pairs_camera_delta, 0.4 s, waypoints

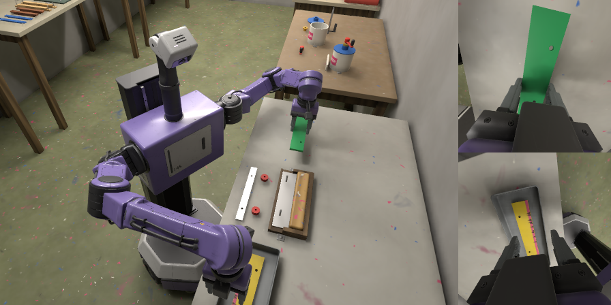R -5 323 720, -1 71 70, -95 -24 22, 64. L 281 -94 1227, -1 71 70, 96 19 -18, 49. Base. Camera 871, 1 -71 -70

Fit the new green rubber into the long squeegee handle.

R: position x=+0 y=+0 z=+0 | L: position x=-57 y=+105 z=-110 rotation rx=-0.2 ry=+0.1 rz=+0.0 grip=-10 | base forward=+0 left=+0 turn_left=+0.0
